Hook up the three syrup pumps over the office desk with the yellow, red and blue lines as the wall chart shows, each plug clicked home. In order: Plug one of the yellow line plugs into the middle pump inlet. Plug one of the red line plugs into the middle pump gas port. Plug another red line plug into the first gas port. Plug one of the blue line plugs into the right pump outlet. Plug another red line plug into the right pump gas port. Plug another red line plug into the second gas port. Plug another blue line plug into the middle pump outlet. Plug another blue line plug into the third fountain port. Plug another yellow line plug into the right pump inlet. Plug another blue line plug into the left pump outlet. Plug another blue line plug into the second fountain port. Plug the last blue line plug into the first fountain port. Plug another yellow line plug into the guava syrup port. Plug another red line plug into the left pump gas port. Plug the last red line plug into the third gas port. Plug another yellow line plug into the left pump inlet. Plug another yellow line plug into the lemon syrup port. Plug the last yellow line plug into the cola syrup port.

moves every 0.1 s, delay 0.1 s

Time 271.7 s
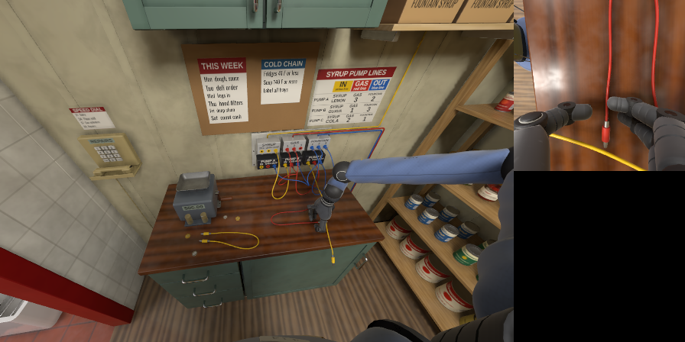C541 R574703377491600500496500600029t500478659i515521660m485539670e662563328

R501496504501498498500m500490490
R500496503501498497500m500490497
R501497504502496495500t500497500m500492500
R502498507503494493500t500501498i500496499m500498499
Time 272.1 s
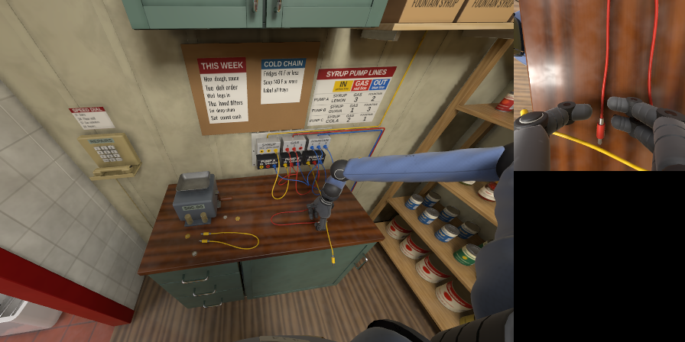C541 R575702379494600501493499600024t500478659i515521660m485528660e661562330

R502498509503493492500t500501500i500500501m500498500
R502498508503494492500t500501499i500499499m500498499
R501498507503495493500t500505498i500496498m500493498
R501498505503495494500t500499500i500501500m500499500
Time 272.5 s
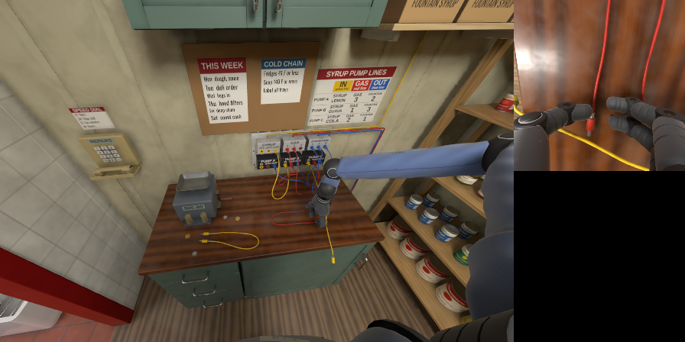C541 R577702383505600506482495598020t500479657i515519659m485523659e655561336

R501498504503495495500t500502500i500498500m500498500
R501498503502496495500t500498502i500503502m500499502
R500499502
Rt500498501m500499501
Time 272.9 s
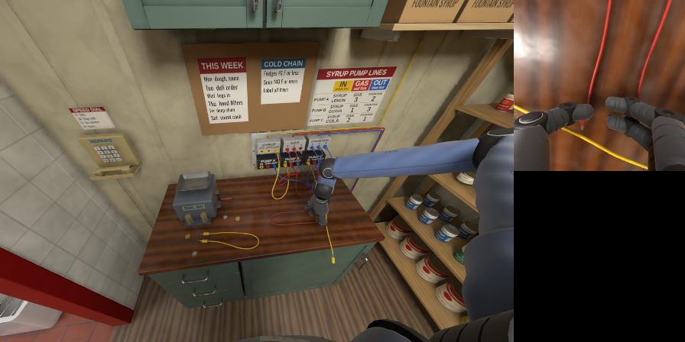C541 R578702386511599509477494597019t500479658i515520660m485521660e653561339

R499499499
Ri500501500
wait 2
R499498498
R500499498
R500499498
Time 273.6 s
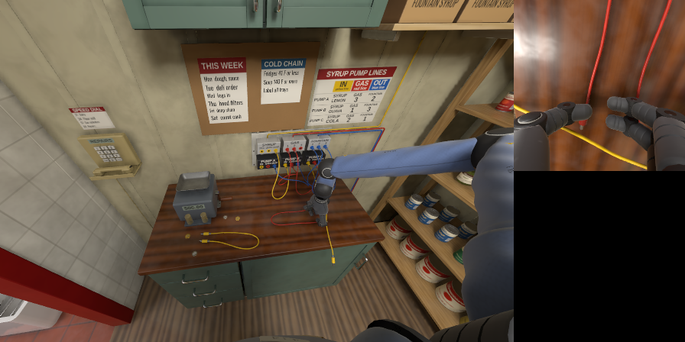C541 R578702385511599509477494597021t500478659i515521660m485521660e653561339

hold
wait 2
R499498498501501500500
R499498496501502499500
R499499494500503499500
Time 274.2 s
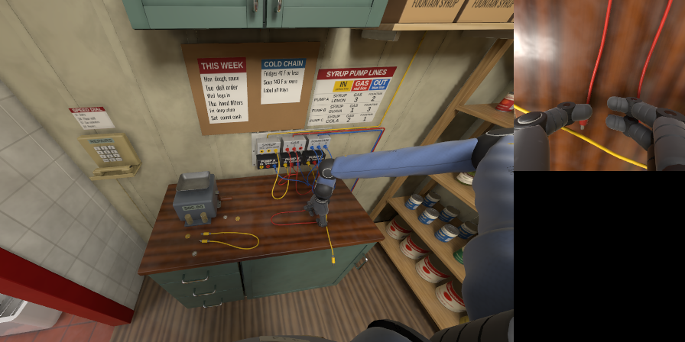C541 R578702385511599509478493597021t500478659i515521660m485521660e653561339

R499499493500504500500
R500499493501504500500e502499498
R500499493501504500500
R500499495500504500500
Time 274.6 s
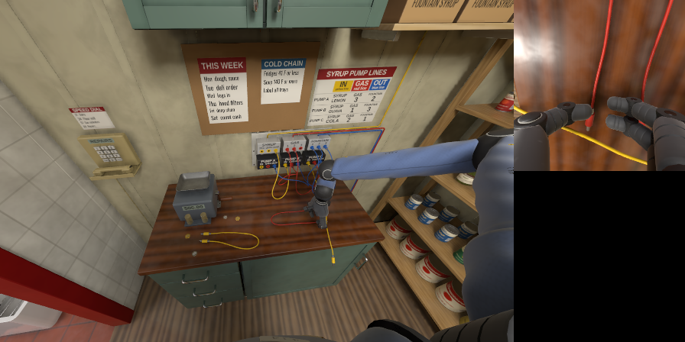C541 R578703382512599509483493598021t500478659i515521660m485521660e653561339

R501500496500503500500
R502500497500503499500
R503500497500503499500
R503501498500503500500
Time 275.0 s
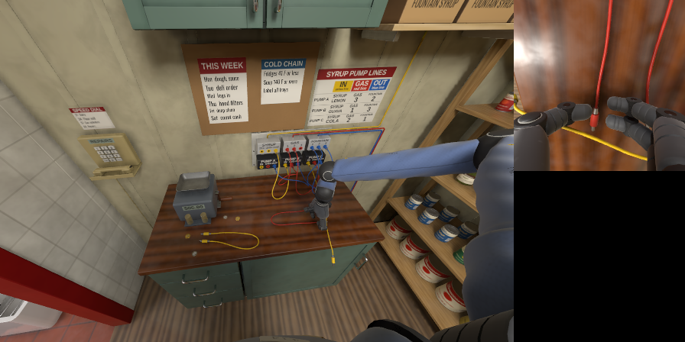C541 R579703381513599509488493599021t500478659i515521660m485521660e653562338

R504501498501503500500
R504501498501503500500
R504501498
R503501499500501500500
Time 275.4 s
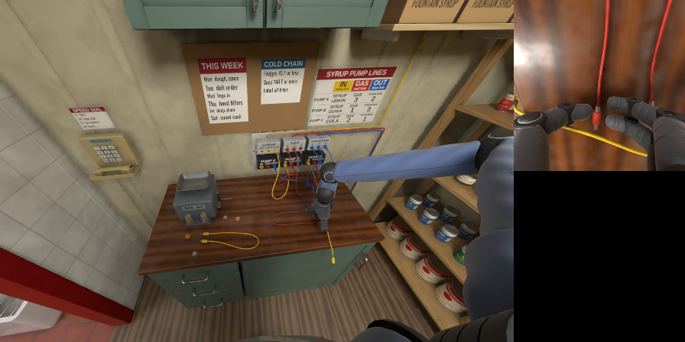C541 R581704381513599509492492599021t500478659i515521660m485521660e654562337

R503502500
R503502500
R503502499
R502502499
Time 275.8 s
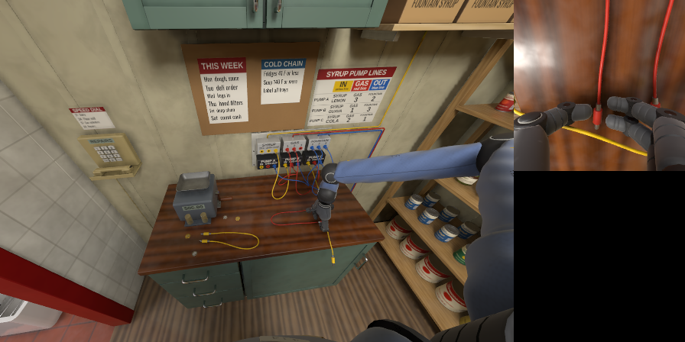C541 R583706381513599508493493599021t500478659i515521660m485521660e655563336

R502502499
R501502499
R500502499
R499502499
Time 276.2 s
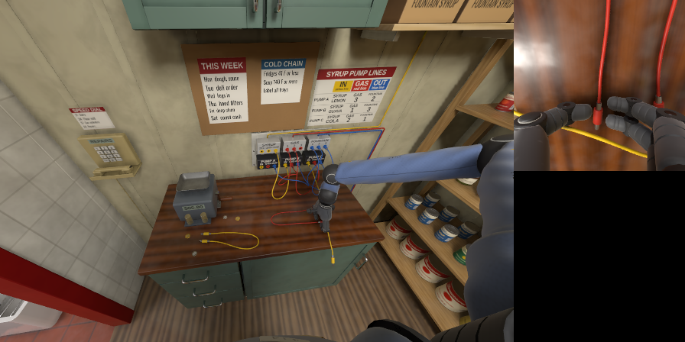C541 R584707381513599508493492599021t500478659i515521660m485521660e655564336

R499498499
hold
hold
hold
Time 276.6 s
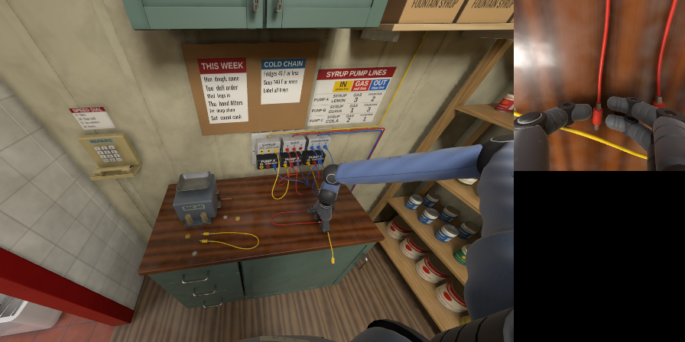C541 R584707381513599508493492599021t500477659i515521660m485521660e656564336

hold
hold
Rt500505500i500495500m500495500
hold
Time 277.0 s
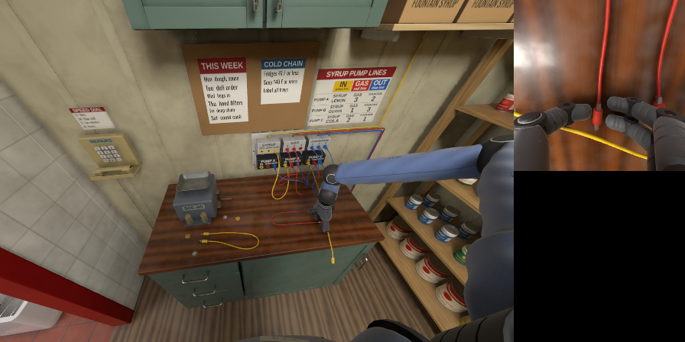C541 R584707381513599508493492599021t500477659i515521660m485521660e656564336

Rt500505500i500495500m500495500
Rt500503500i500495500m500495500
Rt500503500i500495500m500495500
Rt500498500i500495500m500498500
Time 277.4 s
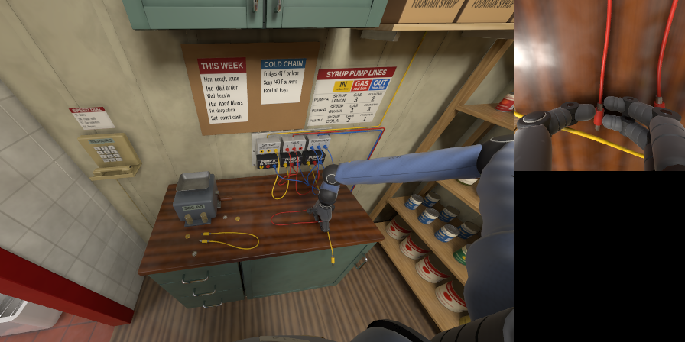C541 R584707381513599508493492599010t500483659i515515660m485516660e656564336

R499499498t500499499i500499499m500499499
Rt500508495i500494496m500493496
Rt500515491i500489493m500488493
Rt500519489i500486492m500484491
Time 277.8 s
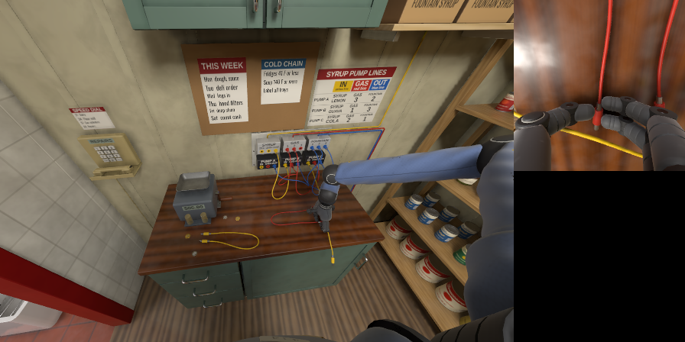C541 R584707381513599508493492599006t500483658i515512659m485513660e656564336

R498495499m500485492
R495485498i500486493m500484492
R491472496500499500500t500518489
R487458495500495499500e503482499
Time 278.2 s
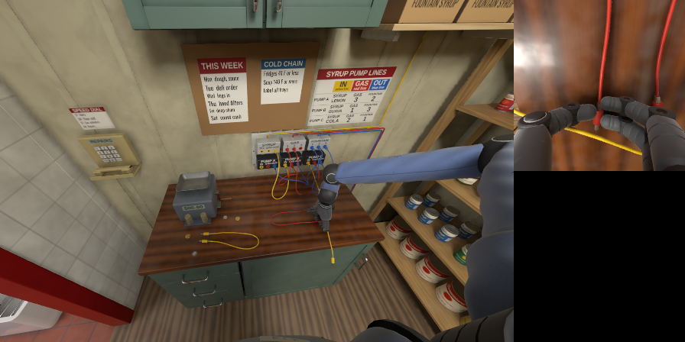C541 R583705381513599509493492599005t500484658i515511659m485513660e656563335

R483448494500490499500t500519488i500485492m500483491
R479442493500486499500
R476441493499484500500e499473501
R473442494499483500500e496470503
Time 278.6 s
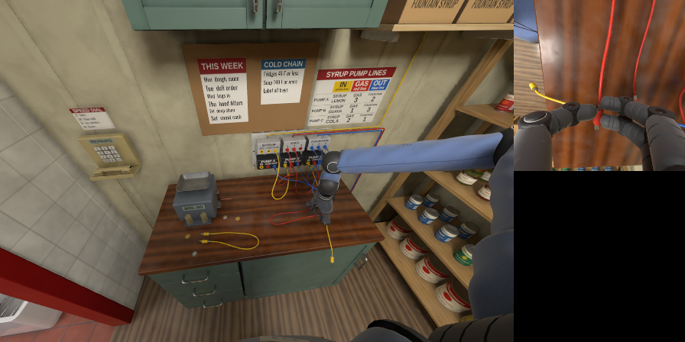C541 R575682378512599511476492597004t500484659i515511660m485513661e657551335

R469443495499483499500e491471508
R466444494499483499500e487474510
R463445495500483499500e484471512
R461447494501483499500
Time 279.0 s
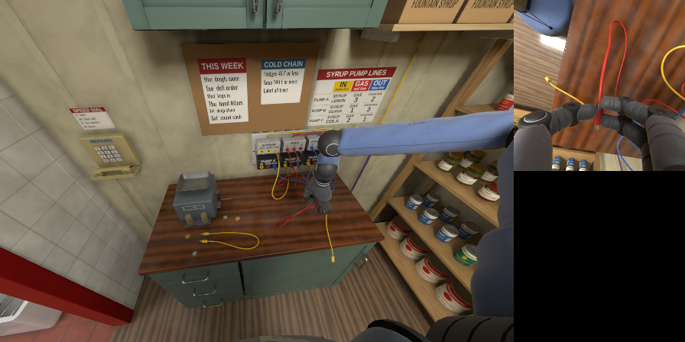C541 R564660377509599514455492589004t500484659i515511660m485513661e653541338

R459448494503483500500
R457450494505483500500
R457450493506484499500e477470513
R457451494507484499500e476467511
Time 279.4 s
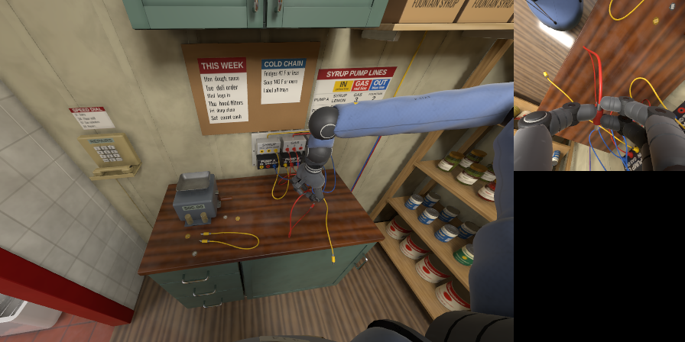C541 R545636375505597522432487572004t500484659i515511660m485513661e642525345

R457452495508483499500e476468509
R454456499510483499500e472472511
R452464507512484498500e467472514
R452484520513484498500e461464511
